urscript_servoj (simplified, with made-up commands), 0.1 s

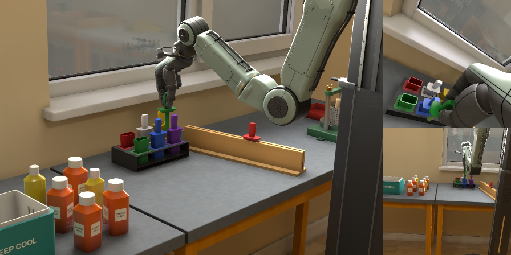R joints 68 11 111 -15 -89 21, 245 -518 212, -1 1 -100, -7 -100 -1, 0, tips 19 43 148, 22 68 150, 8 54 76, -13 51 67. Torso joints 767. Base. Camera 1183 1103 702, -51 -81 -29, -85 53 3
servoj([1.1947, 0.1998, 1.9444, -0.2686, -1.5560, 0.3645])
rq_move(255)
set_thumb([0.019, 0.043, 0.148])
set_index([0.022, 0.068, 0.150])
set_middle([0.008, 0.054, 0.076])
set_ring([-0.013, 0.051, 0.067])
set_torso([0.767])
set_base([0.000, 0.000, 0.0000])

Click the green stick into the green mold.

servoj([1.1639, 0.2628, 1.8480, -0.1938, -1.4928, 0.2716])
set_thumb([0.020, 0.053, 0.145])
set_index([0.024, 0.058, 0.146])
set_middle([0.008, 0.054, 0.075])
set_ring([-0.013, 0.051, 0.068])
set_base([0.000, 0.000, -0.0004])
